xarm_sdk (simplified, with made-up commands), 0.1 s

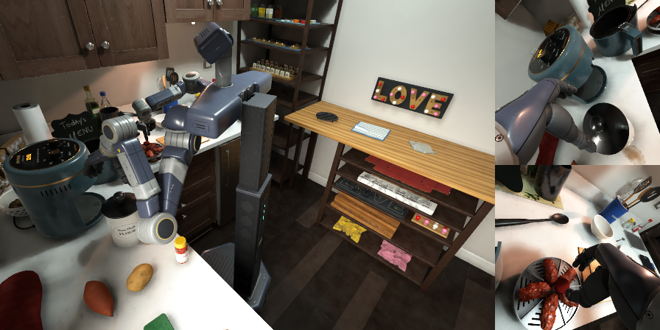R 560 -116 132, 0 0 -100, 61 -79 0, 43, tips 15 18 125, 24 76 125, 6 76 125, -10 40 66, -22 39 60. L 271 373 281, 0 0 -100, -100 0 0, 96, tips 15 12 123, 21 -106 124, 4 -106 125, -13 -107 122, -28 -104 102. Base. Camera -386 853 818, 28 -78 -56, -93 -37 5
right.set_servo_cartesian([559.5, -116.2, 131.9, 179.9, 0.2, 37.7])
right.set_gripper_position(383)
right.move_thumb(15.1, 17.7, 124.6)
right.move_index(23.9, 75.8, 125.5)
right.move_middle(6.2, 76.1, 125.3)
right.move_ring(-9.9, 39.9, 65.9)
right.move_little(-21.7, 38.9, 59.7)
left.set_servo_cartesian([270.6, 372.8, 281.3, 179.9, -0.1, -90.0])
left.set_gripper_position(850)
left.move_thumb(15.0, 12.0, 123.1)
left.move_index(21.1, -105.7, 124.2)
left.move_middle(4.0, -106.2, 125.3)
left.move_ring(-12.5, -106.9, 121.6)
left.move_little(-28.1, -104.4, 102.2)
base.move(0.0, 0.0, 0.0)

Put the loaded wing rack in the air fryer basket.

right.set_servo_cartesian([558.9, -113.0, 132.4, 179.9, 0.3, 54.2])
right.set_gripper_position(390)
right.move_thumb(15.2, 17.1, 124.6)
right.move_index(24.0, 76.2, 125.4)
right.move_middle(6.1, 76.5, 125.3)
right.move_ring(-9.9, 39.9, 66.0)
right.move_little(-21.5, 38.9, 59.8)
left.set_servo_cartesian([270.2, 372.9, 281.4, 179.9, -0.1, -90.0])
base.move(0.0, -0.1, 0.0)
